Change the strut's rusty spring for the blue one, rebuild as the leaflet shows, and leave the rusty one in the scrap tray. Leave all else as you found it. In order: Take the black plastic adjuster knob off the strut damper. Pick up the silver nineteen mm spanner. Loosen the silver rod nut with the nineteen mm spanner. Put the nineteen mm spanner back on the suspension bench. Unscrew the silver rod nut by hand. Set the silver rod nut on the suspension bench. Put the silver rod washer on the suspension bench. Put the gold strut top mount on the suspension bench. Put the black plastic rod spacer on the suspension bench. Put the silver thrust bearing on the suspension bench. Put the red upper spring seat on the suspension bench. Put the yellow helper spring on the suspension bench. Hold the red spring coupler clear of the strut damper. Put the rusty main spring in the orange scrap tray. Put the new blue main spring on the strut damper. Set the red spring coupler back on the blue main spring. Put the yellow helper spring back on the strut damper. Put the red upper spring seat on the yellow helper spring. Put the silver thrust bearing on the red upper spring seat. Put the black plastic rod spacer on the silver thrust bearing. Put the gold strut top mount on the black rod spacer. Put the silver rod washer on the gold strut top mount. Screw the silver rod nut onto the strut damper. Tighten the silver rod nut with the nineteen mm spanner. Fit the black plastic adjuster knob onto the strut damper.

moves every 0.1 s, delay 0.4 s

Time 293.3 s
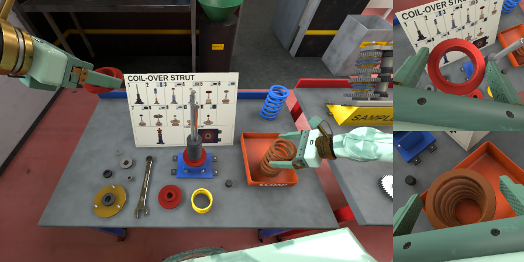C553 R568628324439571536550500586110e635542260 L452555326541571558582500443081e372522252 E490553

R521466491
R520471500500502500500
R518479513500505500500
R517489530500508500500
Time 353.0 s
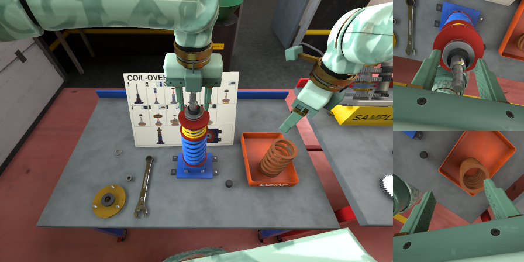C553 R561585321492599507564500577070e626523278 L498575325500600500600500500050e435510292 E490553

L473496488
L462506483
L455511479
L453516478
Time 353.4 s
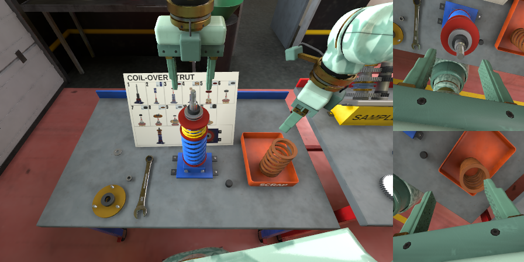C553 R561585321492599507564500577070e626523279 L497560325500600500600500500062e435503289 E490553

L454522479
L457528480
L459533481
L463537483
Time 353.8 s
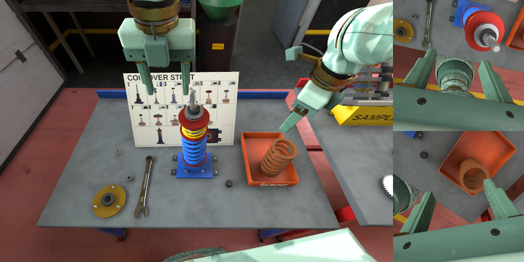C553 R561585321492599507564500577070e626523278 L481562317500600501600500500062e414502283 E490553

L465540484
L467542485
L469543485e472533485
L471544486
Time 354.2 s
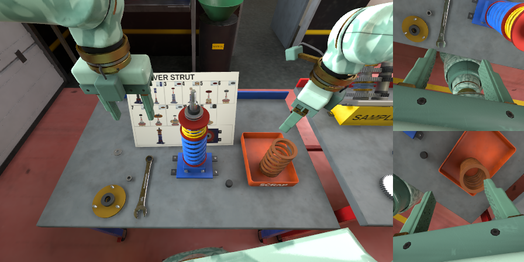C553 R561585321492599507564500577070e626523278 L465572310500600501600500500062e400508279 E490553

L473545487
L474545488
L474546487
L474546487
